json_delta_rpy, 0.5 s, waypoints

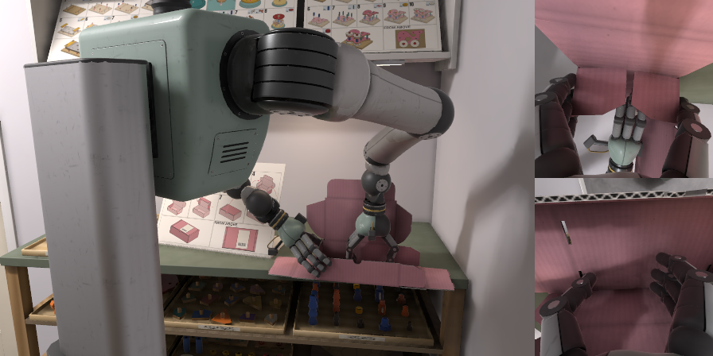R 614 -105 28, 7 6 -100, -46 89 2, 75, tips 0 -48 145, 23 51 147, 0 45 146, -23 45 146. L 536 0 41, 34 -70 -63, 89 45 -1, 126, tips 0 80 141, 23 -68 146, 0 -70 147, -23 -70 147. Base. Camera -431 -592 508, 76 62 -21, 63 -78 -2

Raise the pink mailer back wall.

{"right": {"position": {"x": -37.4, "y": -17.4, "z": 80.0}, "rotation": {"roll": -0.6, "pitch": -0.4, "yaw": 11.9}, "thumb": {"thumb_x": 0.0, "thumb_y": 0.1, "thumb_z": 0.0}, "index": {"index_x": 0.0, "index_y": -3.7, "index_z": -0.2}, "middle": {"middle_x": 0.0, "middle_y": 0.9, "middle_z": 0.0}, "ring": {"ring_x": 0.0, "ring_y": 0.9, "ring_z": 0.0}}, "left": {"position": {"x": -1.4, "y": 0.0, "z": -3.4}, "rotation": {"roll": 1.1, "pitch": -0.9, "yaw": 0.1}, "thumb": {"thumb_x": 0.0, "thumb_y": 1.1, "thumb_z": 0.4}, "index": {"index_x": 0.0, "index_y": 8.0, "index_z": 1.5}, "middle": {"middle_x": 0.0, "middle_y": -7.9, "middle_z": -3.2}, "ring": {"ring_x": 0.0, "ring_y": -5.0, "ring_z": -0.8}}, "base": {"forward": -0.1, "left": 0.0, "turn_left": 0.0}}
